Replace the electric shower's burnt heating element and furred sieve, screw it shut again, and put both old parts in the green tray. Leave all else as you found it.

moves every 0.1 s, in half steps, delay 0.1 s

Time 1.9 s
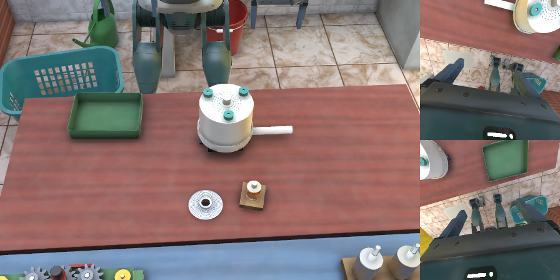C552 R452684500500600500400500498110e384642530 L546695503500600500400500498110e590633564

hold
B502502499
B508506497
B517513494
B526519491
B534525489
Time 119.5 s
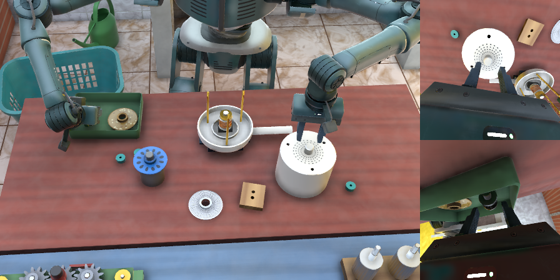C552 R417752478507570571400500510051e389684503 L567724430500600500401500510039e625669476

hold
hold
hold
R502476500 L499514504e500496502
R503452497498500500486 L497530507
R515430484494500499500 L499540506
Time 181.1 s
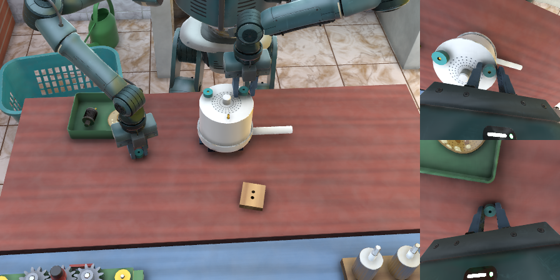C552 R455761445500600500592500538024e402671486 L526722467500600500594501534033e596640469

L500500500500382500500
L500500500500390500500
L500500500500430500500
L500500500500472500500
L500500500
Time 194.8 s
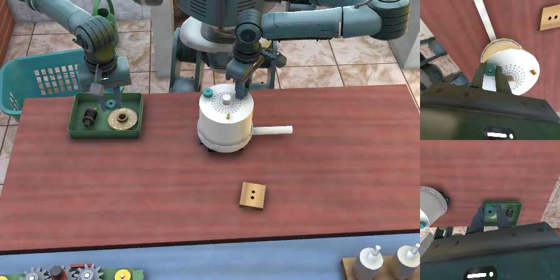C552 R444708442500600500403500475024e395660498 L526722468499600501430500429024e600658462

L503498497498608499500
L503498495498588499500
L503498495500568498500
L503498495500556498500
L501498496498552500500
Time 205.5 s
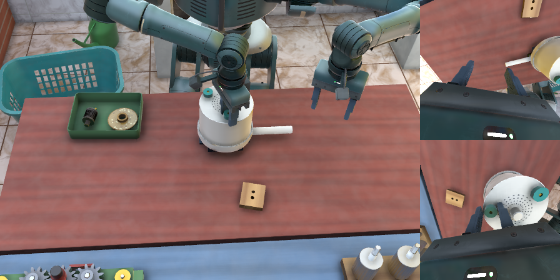C552 R515722446500600500440500580033e446653469 L577709441500600500409500542070e633668487

R500500500500384500500
R500500500500382500500
R500500500500384500500e497518495
R500502500502384500500
R500500500502384500500
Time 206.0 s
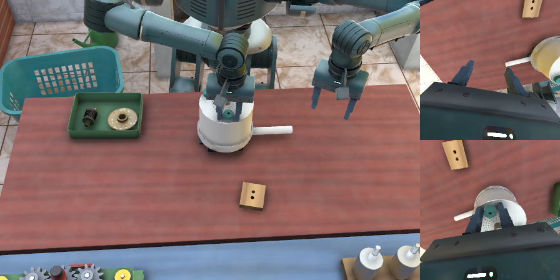C552 R515722446500600500400500499033e444658468 L577708441500600500409500542070e633668487

R500502500500382500500e497516497
R500500500500390500500
R500500502500430500500
R500500500500472500500
hold
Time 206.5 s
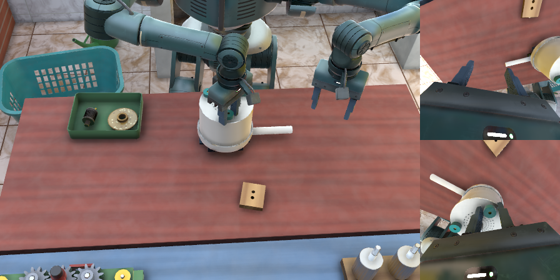C552 R515722446500600500434500425033e444662467 L577709441500600500409500542070e633668487

hold
R500500500500548500485
R500500500500594500500e503484503
R500500500500614500500
R500500500500616500500
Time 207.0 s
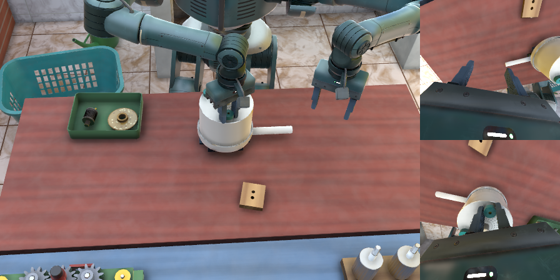C552 R515722446500600500409500458024e444661467 L577708441500600500409500542070e633668487

R500500500500618500500
R500500500500616502492e508476506
R500500500500618502500
R502500500499618502500
R502500500498618500500
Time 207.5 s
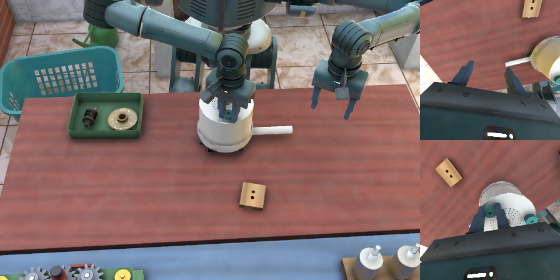C552 R515722446500600500425500566024e445655469 L577708441500600500409500542070e633668487

R500500498500616500504e508478506
R500500498500618500500
R500500498500618500500
R500500498500616500500e513470511
R500500498500618502500
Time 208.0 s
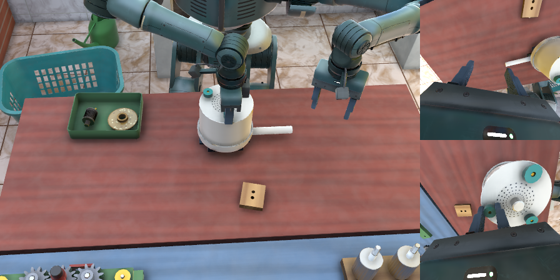C552 R515722446500600500519500598023e447648471 L577708441500600500409500542070e633668487

R500500498500618502500
R500500498499618502500
R500500498499616502500
R500500498499618502500
R500500498499616502500e523466517
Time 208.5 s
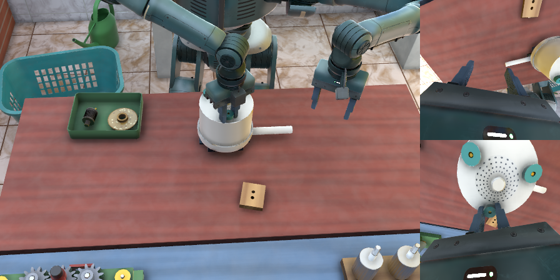C552 R515722446500600500594500533023e451641474 L577708441500600500409500542070e633668487

R500500498499618502500
R500500498500616502500
R500500498500618502500
R500500498500616502500
R500500498499602502510e532472523
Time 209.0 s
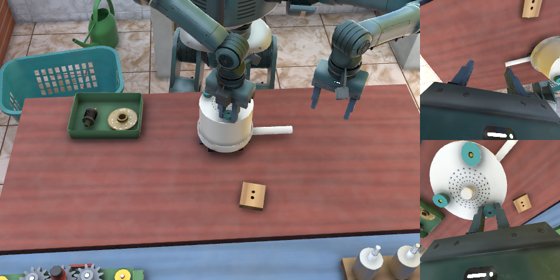C552 R515722446501600500576500435023e457634479 L577708441500600500409500542070e633668487

R500500498500524502500
R500500500500440502500
R498500500500392500500
R498502500500384500500
R500502502502384500500e479528480
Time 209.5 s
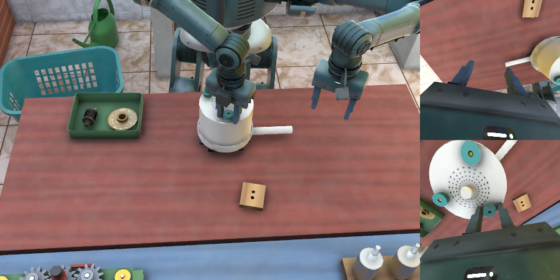C552 R515722446500600500596500471033e454637477 L577708441500600500409500542070e633668487

R502500500502384500500
R500500500500384500500
R500500500500382500500
R500500502500382500500
R500500500500384500500
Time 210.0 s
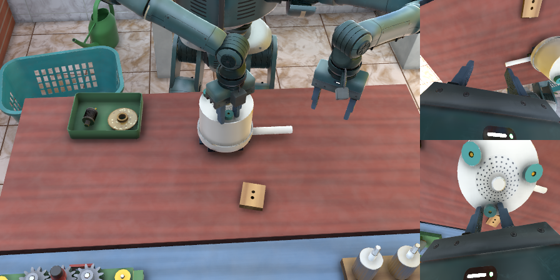C552 R515722446499600500580500560033e450643474 L577709441500600500409500542070e634668487

R500502500500384500500e488524491
R500502500502384500500
R500500500502382500500
R500500500502384500500
R500500500500382498500e492522492
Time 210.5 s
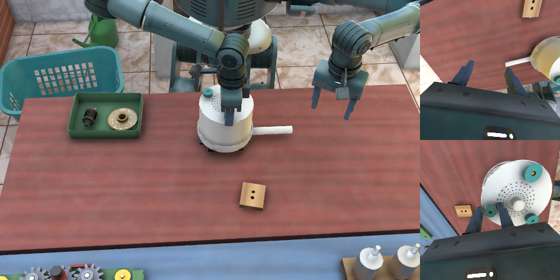C552 R515722446499600500478500597033e446652470 L577709441500600500409500542070e633668487

R500500500500384498500
R500500502500382500500
R500502500500384500500
R500500500500384500500
R500500500502384500500e497516497
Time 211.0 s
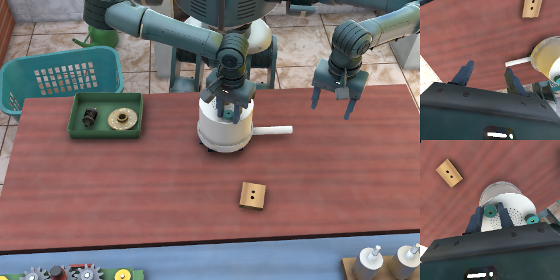C552 R515722446500600500408500540033e445656468 L577709441500600500409500542070e633668487

R500500500500382500500
R502500500500382500500
R500500500500384500500
R500500500500390500500
R500500500500428500500
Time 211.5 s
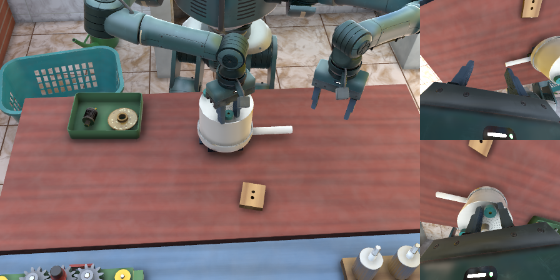C552 R515722446500600500425500434033e443662467 L577708441500600500409500542070e633668487

R500500500
hold
hold
R500500500500546500485e503484503
R500500500500592500500
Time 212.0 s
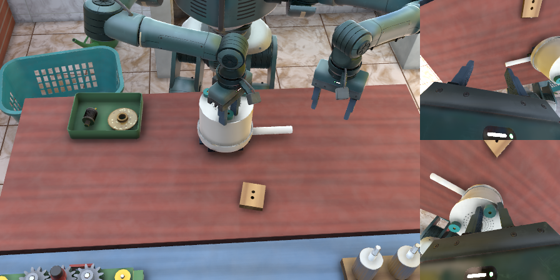C552 R515722446500600500426500433033e443662467 L577709441500600500409500542070e633668487

R500500500500616500500
R500500500500618500500
R500500500500618500500
R500500500500616500492e505478505
R500500500500618500500
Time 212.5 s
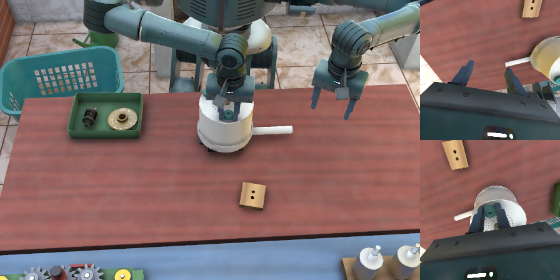C552 R515722446500600500404500529024e444657468 L577708441500600500409500542070e633668487

R502500500500618502500
R502500500500618502500
R502500500500616500500e508474508
R502500500500618500500
R502500500500618500500
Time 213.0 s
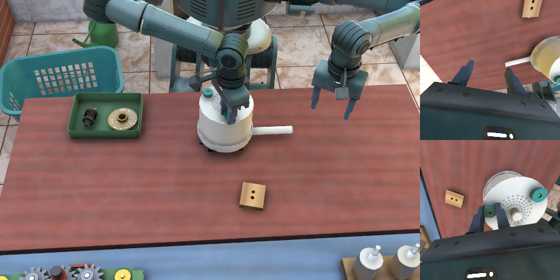C552 R515722446500600500467500594024e446653470 L577709441500600500409500542070e633668487

R502500500500618500500
R501500498500618502500
R501500498500616502500e517470512
R501500498500612500500
R501500498498586500500
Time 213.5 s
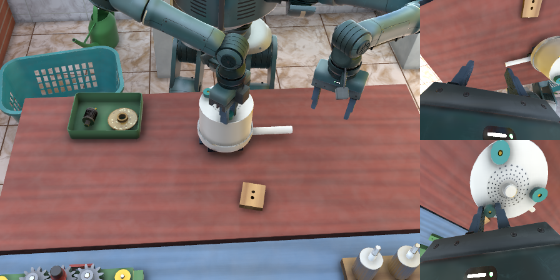C552 R515722446500600501565500576024e448646472 L577708441500600500409500542070e633668487

R501500498498558500500
R501500498498542500500
R500500498500540500500
R500500498500538500500
R500500498500544500500
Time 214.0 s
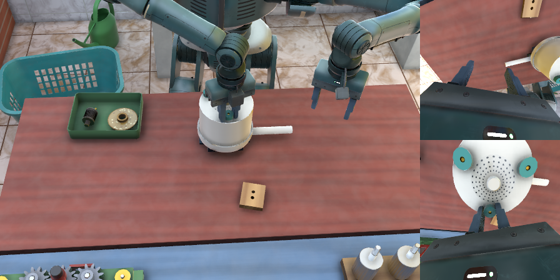C552 R515722446500600500595500533024e451642474 L577708441500600500409500542070e633668487

R500500498498570500500
R500500498499598502500e522470515
R500500498500612502500
R500500498500616502500
R500500498500616502500
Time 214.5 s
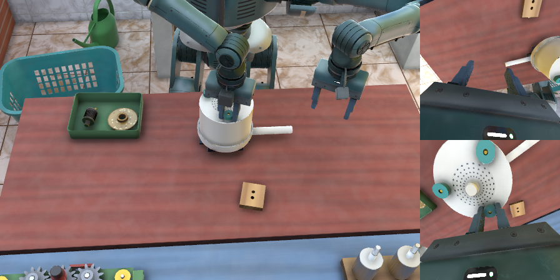C552 R515722446500600500588500452024e455636478 L577708441500600500409500542070e633668487

R500500498499604502510
R500500498499524502509
R500500500500440500500e490512492
R498502500502394500500
R500500500502382500500
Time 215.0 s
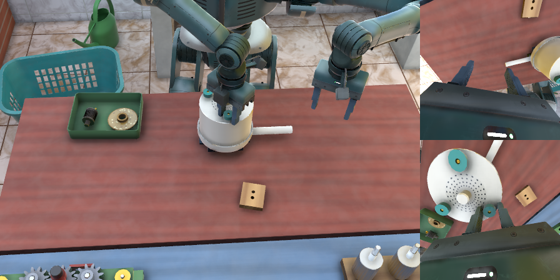C552 R515722446500600500587500451033e456635478 L577709441500600500409500542070e633668487

R500500500500382500500
R500500500500384500500
R500500500500384500500
R502500500502384500500
R500500500502382500500e485526487
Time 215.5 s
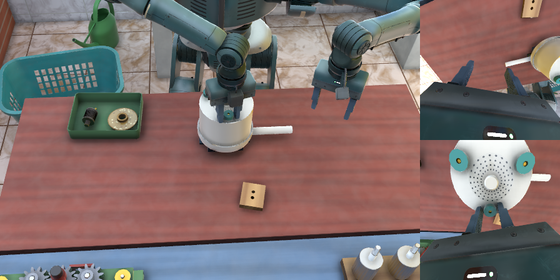C552 R515722446499600500586500551033e450644473 L577708441500600500409500542070e633668487

R500500500500382498500
R500500502500384498500
R500502502500384500500
R500502500500384500500
R500500500500382500500e492522494
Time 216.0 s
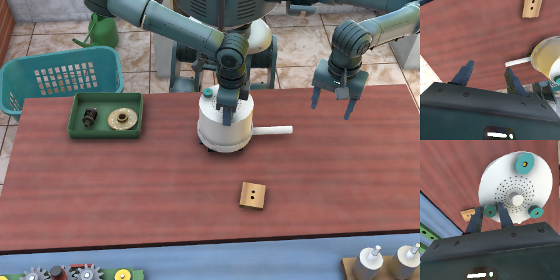C552 R515722446500600500499500600033e446651470 L577709441500600500409500542070e634668487

R500500500502382500500
R500500500502382500500
R500500498500384500500e494520493
R500500500500382500500
R502500501500382500500
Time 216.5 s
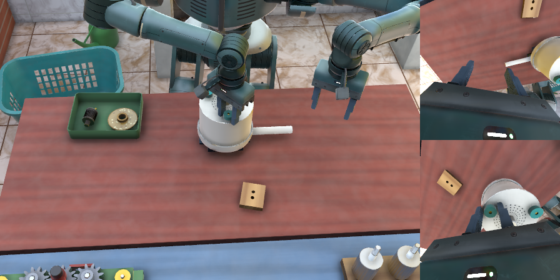C552 R515722446500600500413500549033e445656468 L577708441500600500409500542070e633668487

R500502500502384500500
R500500500500384500500e497514497
R500500500500382500500
R502500501500382500500
R500500500502390500500
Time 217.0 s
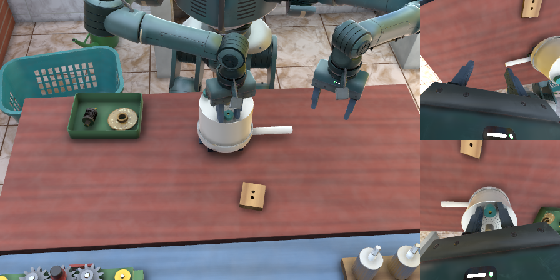C552 R515722446500600500414500449033e444662467 L577709441500600500409500542070e633668487

R498500500500430500500
R500500500500472500500
hold
hold
R500500500500546500487e500490502
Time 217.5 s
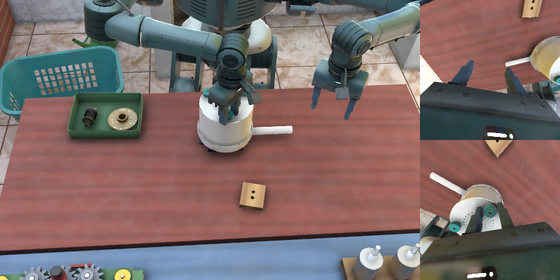C552 R515722446500600500434500425033e444663467 L577709441500600500409500542070e633668487

R500500500500590500500
R500500500500612500500
R500500500500612500500e503480505
R500500500498614500500
R500500500498614500494
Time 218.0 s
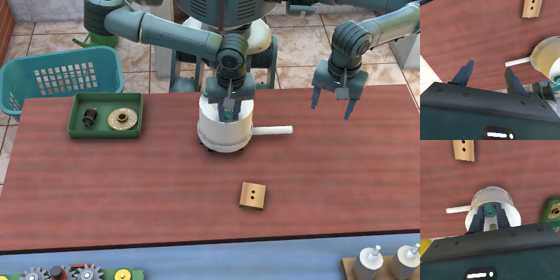C552 R515722446500600500400500495025e444660468 L577709441500600500409500542070e633668487

R500500500500614500500
R502500500500614500500
R502500500500612500500e508476506
R502500500500612500500
R502500500500612500500
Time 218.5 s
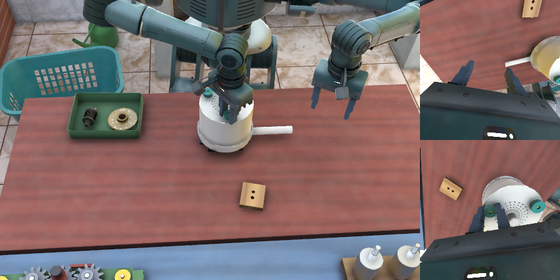C552 R515722446500600500452500587025e445653469 L577708441500600500409500542070e633668487

R502500500500614500500
R502500500500614500500e512472509
R502500500500610502500
R501500498500584502500
R501500498500556500500
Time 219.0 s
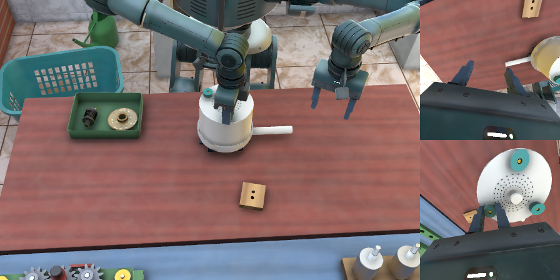C552 R515722446499600500542500591025e448648471 L577708441500600500409500542070e633668487

R501500498500540500500
R501500498500538500500
R501500498500538500500
R501500498500538500500
R501500498500538500500
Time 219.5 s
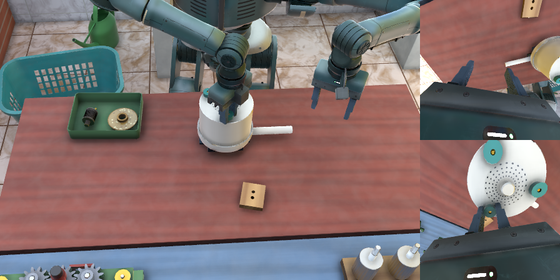C552 R515722446500600500568500573025e448646472 L577708441500600500409500542070e633668487

R501500498500538500500
R501500498500538500500
R501500498500538500500
R501500498498536500500
R501500498498542500500
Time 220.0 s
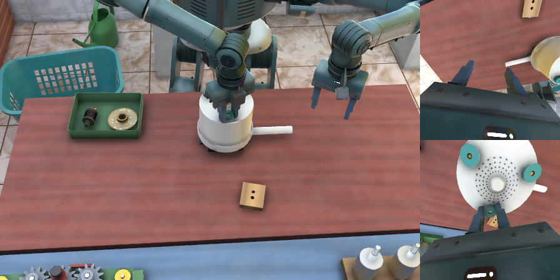C552 R515722446500600500590500543025e450643473 L577708441500600500409500542070e633668487

R500500498500566500500e513478511
R500500498500590500500
R500500498500590500500
R500500498499572502500
R500500498499562502500
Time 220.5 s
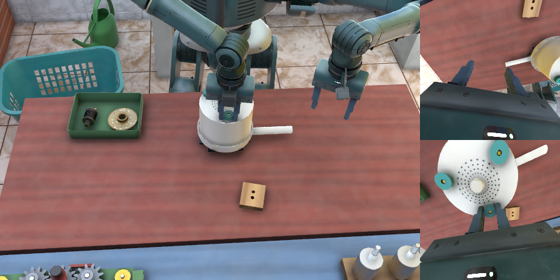C552 R515722446500600500598500479025e453638476 L577708441500600500409500542070e633668487

R500500498500558500500
R500500498500544500500
R500500498500530500500
R500500498500522502500
R500500498500520502500
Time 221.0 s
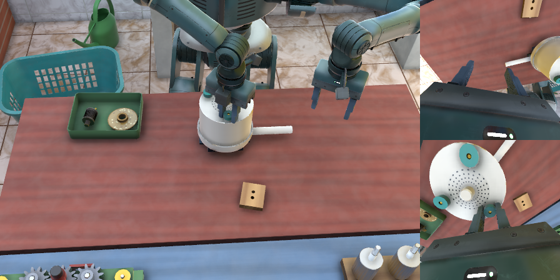C552 R515722446500600500585500447025e455636478 L577708441500600500409500542070e633668487

R500500498500520500500
R500500498500520500500
R500500498500520500500
R500500498500520502500
R500500498500520502500
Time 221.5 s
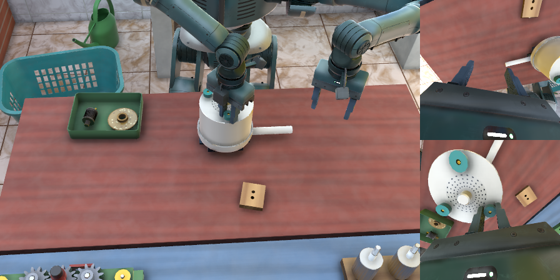C552 R515722446500600500573500431025e457634479 L577708441500600500409500542070e633668487

R500500498500520500500
R500500498500520500500
R500500498500522500500
R500500498500536500500
R499500496500548502500
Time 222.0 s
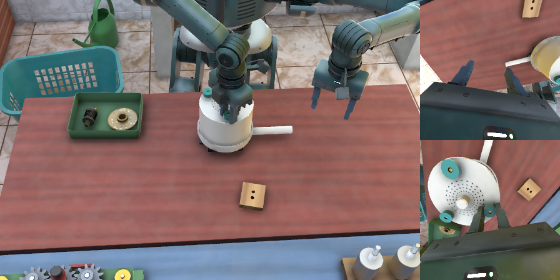C552 R515722446500600500556500417025e458633480 L577708441500600500409500542070e633668487

R500500500500488500500
hold
hold
hold
hold
R500500500500500500515
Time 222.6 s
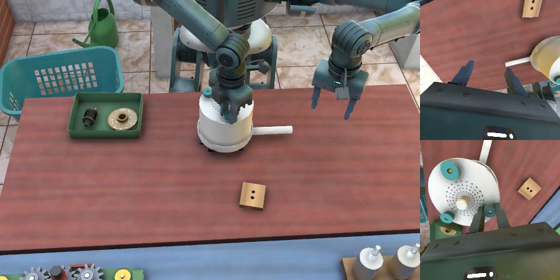C552 R515722447500600500560500420024e458633480 L577709441500600500409500542070e633668487

hold
hold
hold
R500494498
R498474499
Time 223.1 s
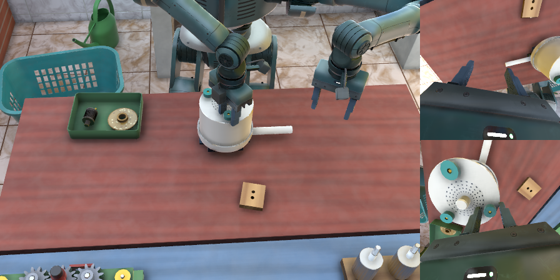C552 R515722446500600500560500420039e458633480 L577709441500600500409500542070e633668487

R488454493500500500531
R462446478
R436452462500500502500
R417470451
R410488447
